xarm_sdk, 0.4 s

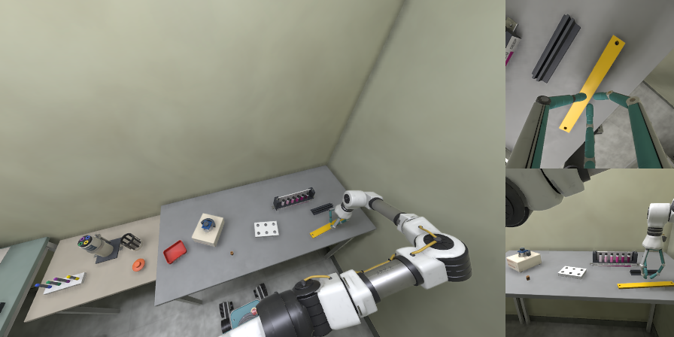R 292 -646 62, 0 0 -100, -100 -7 0, 16, tips 0 -14 199, 13 8 199, -12 7 199. Base. Camera 63 -41 1060, 62 -23 -75, -36 -93 -1
arm.set_servo_cartesian([292.2, -646.5, 62.5, -179.8, 0.0, -85.9])
arm.set_gripper_position(78)
arm.move_thumb(0.0, -14.3, 199.5)
arm.move_index(12.8, 7.6, 199.4)
arm.move_middle(-12.3, 7.1, 199.5)
base.move(0.0, 0.0, 0.0)

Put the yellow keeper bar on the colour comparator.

arm.set_servo_cartesian([292.7, -647.2, 58.2, -179.9, -0.2, -85.8])
arm.set_gripper_position(80)
arm.move_thumb(0.0, -14.9, 199.1)
arm.move_index(12.8, 7.6, 199.7)
arm.move_middle(-12.3, 7.2, 199.5)
base.move(0.0, 0.1, 0.0)
